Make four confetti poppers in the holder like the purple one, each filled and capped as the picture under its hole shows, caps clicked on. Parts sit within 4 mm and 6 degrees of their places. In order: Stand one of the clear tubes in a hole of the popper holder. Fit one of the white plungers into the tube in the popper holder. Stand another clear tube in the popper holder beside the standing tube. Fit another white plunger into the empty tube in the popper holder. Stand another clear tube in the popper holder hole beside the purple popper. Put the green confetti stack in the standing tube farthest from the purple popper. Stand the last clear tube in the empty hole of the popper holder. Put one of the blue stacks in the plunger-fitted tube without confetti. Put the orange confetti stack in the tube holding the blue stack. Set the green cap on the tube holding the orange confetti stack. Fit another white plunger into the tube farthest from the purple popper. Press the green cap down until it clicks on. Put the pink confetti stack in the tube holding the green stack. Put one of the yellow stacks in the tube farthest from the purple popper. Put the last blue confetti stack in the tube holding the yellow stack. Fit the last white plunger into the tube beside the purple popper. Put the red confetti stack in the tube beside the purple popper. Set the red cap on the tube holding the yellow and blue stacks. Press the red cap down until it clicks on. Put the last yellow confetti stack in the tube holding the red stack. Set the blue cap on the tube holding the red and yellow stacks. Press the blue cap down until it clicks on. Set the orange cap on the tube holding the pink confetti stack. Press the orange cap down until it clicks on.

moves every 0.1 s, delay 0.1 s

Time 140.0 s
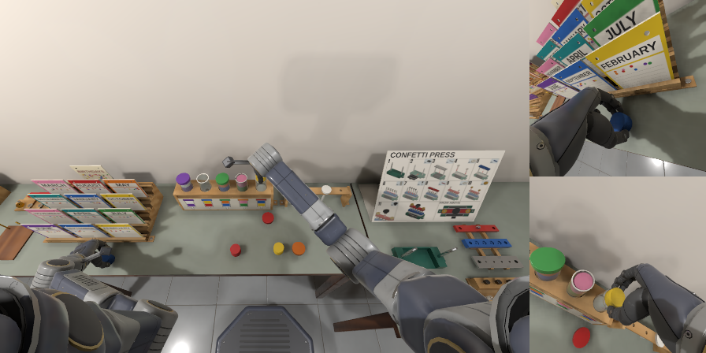C552 R498649364500600500499500600031t515523624i524568626m506569625r490542556l478541551e551621284 L359691304500600500550500414033t515479625i524432626m506430626r490460566l479461560e441634250 E500552

Rt500501500i500499500m500499500 L501494499t501485498i499504499m500507498r500500497l501500497
R501498499t500499500i500501500m500501500 L501484499t501488498m500505499
Rt500498500i500503500m500503500 L501469499500501500500m500506498r500500497l501499497
R501496499t500497500i500504500m500504500 L503457500r500500497l501500497
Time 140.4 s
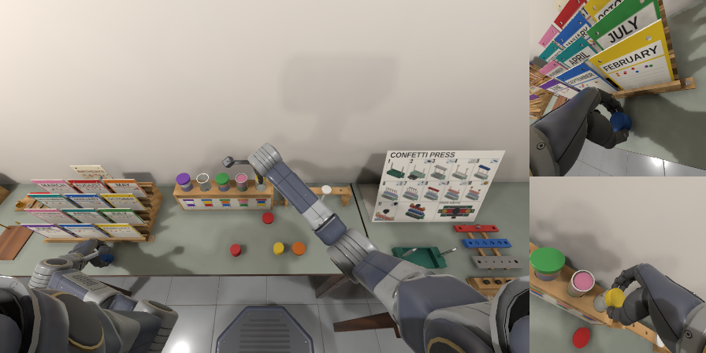C552 R498649364500600500499500600034t515521625i525569626m507570625r490542556l478541551e552620284 L359688304500600500550500414031t515477624i524432626m506430626r490460563l479461557e441634250 E500552

R501494499t500493500i500509500m500507500r500499502l500499501 L507449502500502500500m500507498
R504489499t500494500m500506500l500499504 L514448505t501487497i499506498m499507498r500500497l500500498
R511481499i499506500m500506500r500499506l500499503 L524452509500502499500t501486497i499507498m499508498l500500498
R524479499r500499504 L535461513500502499500r500499497
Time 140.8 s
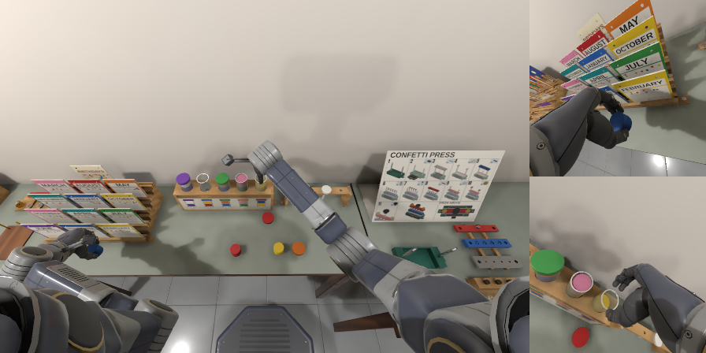C552 R498646364500600500499500600047t515515625i525577626m507577625r490541558l478541553e552620284 L362668305499600500548501412031t515477624i524432625m506430625r490460560l479461554e441634250 E500552

R539486499l501498503 L544471516500502500500l500499498
R548496499r500500502 L548480518500503500500t500486497m500508497
R552503499r500500502l501499503 L550486519500503499500r499499498
R552507499r500500502 L551489520500502499500
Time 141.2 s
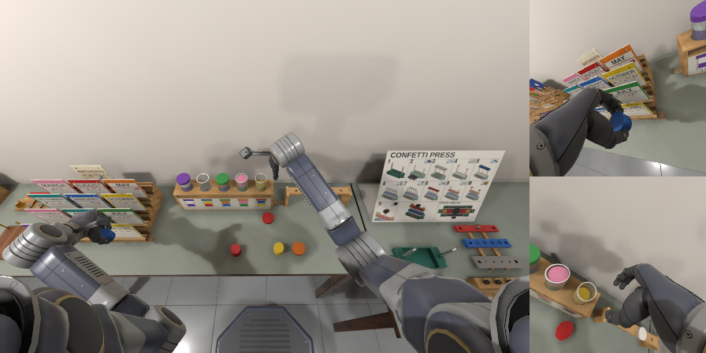C552 R513640364500600500499500600051t515514625i524580626m507580625r490540562l479539557e558622281 L380654312499600500545500411030t515477624i524432625m506431626r490459558l479460552e446634246 E500552

R551509500r500500502l500500502 L551490520500502500500r499499499l500499499
R550510500r500500502 L551490520500503500500
R551510499 L551490520500503499500
R550511499 L551490520500503499500
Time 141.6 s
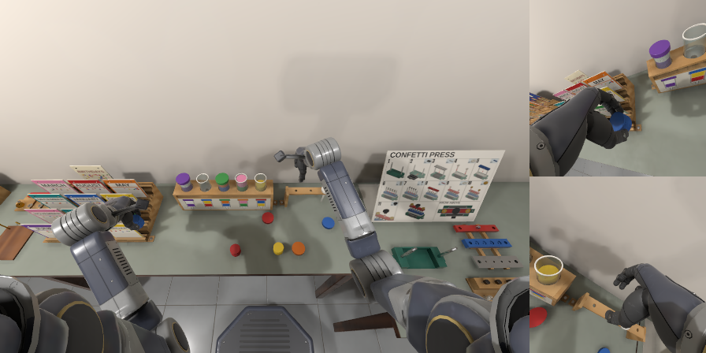C552 R535644364500600500499500600051t515514625i524580626m507580625r490540565l479538559e564626273 L402650321500600500542500409030t515477624i524433625m506431625r490458556l478459551e449635240 E500552

R549514499 L550490520500503500500
R544519499 L550489519500503500500
R535524500 L550489519
R523524499 L550490520500502500500
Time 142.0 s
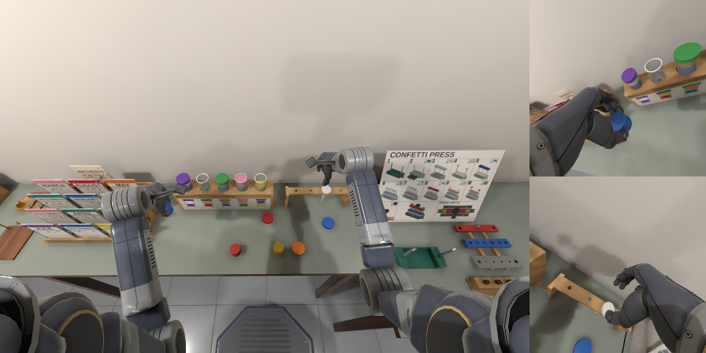C552 R556651364500600500499500600051t515514625i524580626m507580625r490540566l479538559e567628266 L425645330500600500538500407030t515477624i524433625m506431625r490458556l478459551e448635241 E500552

R511517499 L550491520500503500500
R503510499 L550490520500503499500
L550490519500503499500
R500501499 L550489519
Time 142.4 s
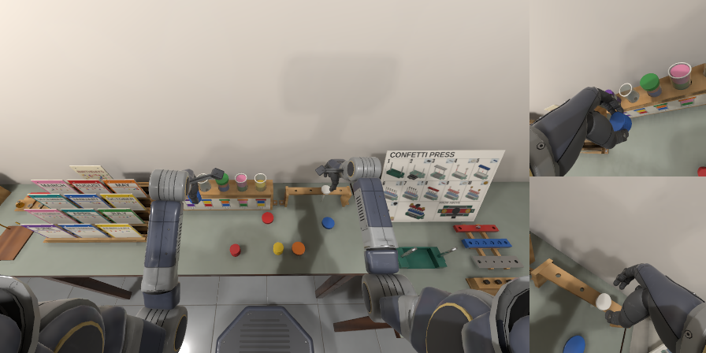C552 R563659364500600500499500600051t515514625i524580626m507580625r490540566l479538559e567629263 L447641339500600499535500406030t515477624i524433625m506431625r490458556l478459551e446634251 E500552

L551489520501502500500
L551490520501503500500
L550490519500503499500
L550490519500502499500
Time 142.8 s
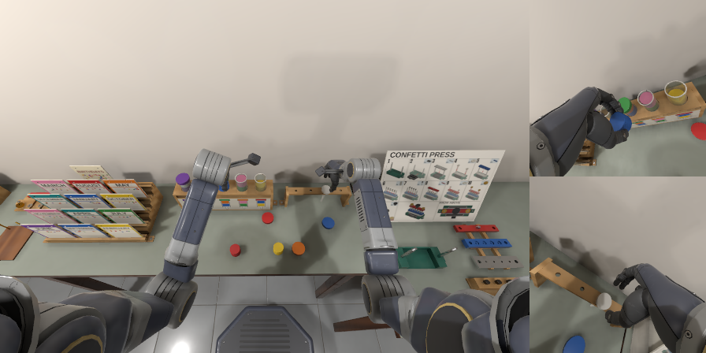C552 R563660364500600500499500600051t515514625i524580626m507580625r490540566l479538559e567630263 L470637349499600500531500405030t515477624i524433625m506431625r490458556l478459551e450630265 E500552

L549492520500502500500
L545497521500502500500
L537505521501502499500
L524512517
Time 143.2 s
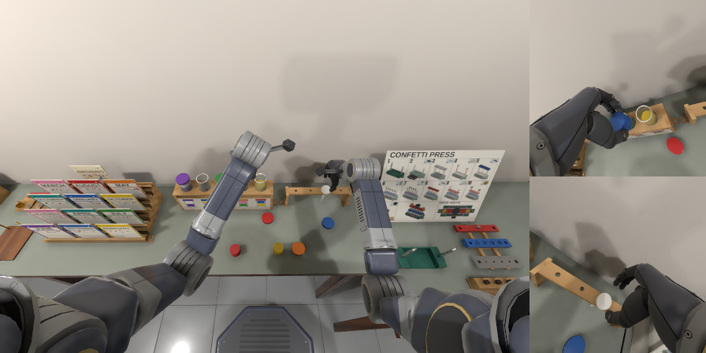C552 R563660364500600500499500600051t515514625i524580626m507580625r490540566l479538559e567630263 L491634358499600499528499404030t515477624i524433625m506431625r490458556l478459551e458623279 E500552

L508515511
L497513505
L495507501500501500500
L497502499
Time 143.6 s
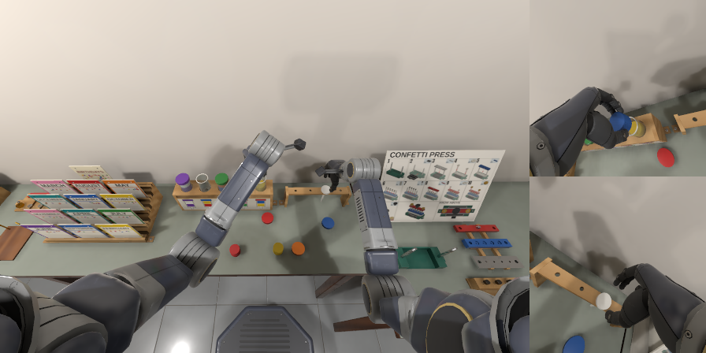C552 R563660364500600500499500600051t515514625i524580626m507580625r490540566l479538559e567630263 L498640364500600500527500404030t515477624i524433625m506431625r490458556l478459551e460621281 E500552

hold
hold
hold
R499500499 L499501499
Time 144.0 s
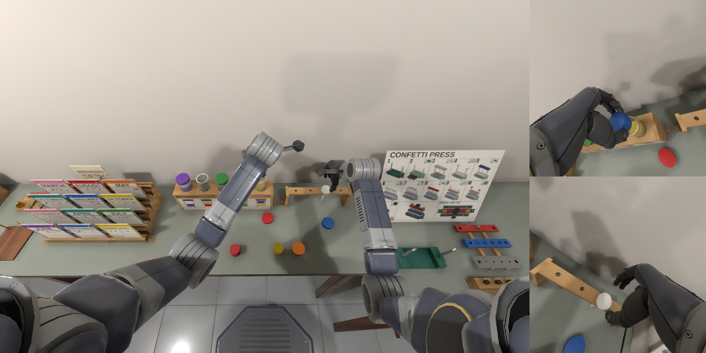C552 R563660364500600500499500600051t515514625i524580626m507580625r490540566l479538559e567630263 L497641364500600500526500404030t515477624i524433625m506431625r490458556l478459551e460621281 E500552

R498504499 L499505499
R498512498 L499509498
R498522498 L500511498
R498525499t500505500i500494500m500495500 L500512499
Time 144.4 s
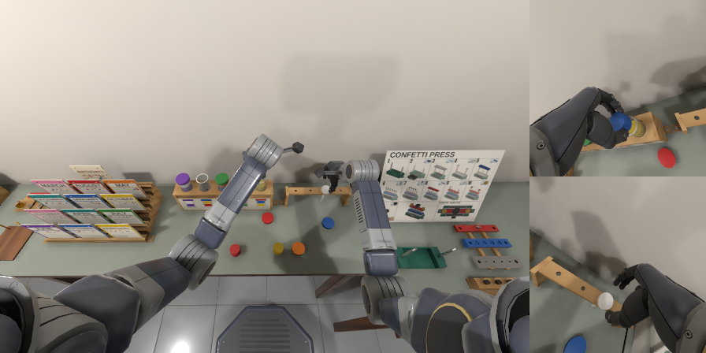C552 R562662364500600500499500600051t515514625i524580626m507580625r490540566l479538559e567630262 L497643364500600500526500404030t515477624i524433625m506431625r490458556l478459551e460622280 E500552

R499518499 L500513499
R499508499t500505500i500494500m500495500 L499512499
R499502499t500504500i500493500m500495500 L499507498
Rt500504500i500493500m500495500
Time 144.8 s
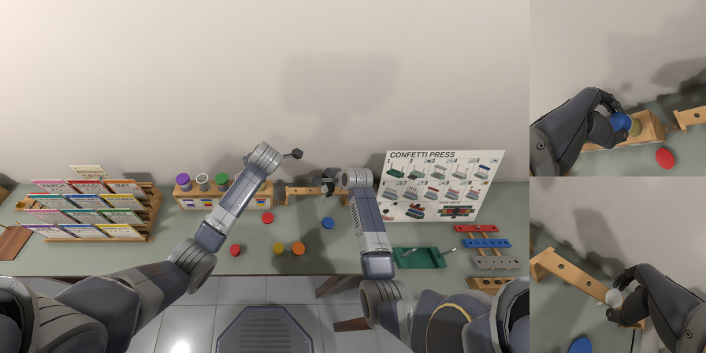C552 R562670364500600500499500600041t515518625i524574626m507575625r490540566l479538559e566631261 L497649364500600500526500404030t515477624i524433625m506431625r490458556l478459551e459623278 E500552

Rt500504500i500493500m500495500
Rt500500499i500497499m500495500
Rm500495500
Rt501506499i499495499m500498499l500501500
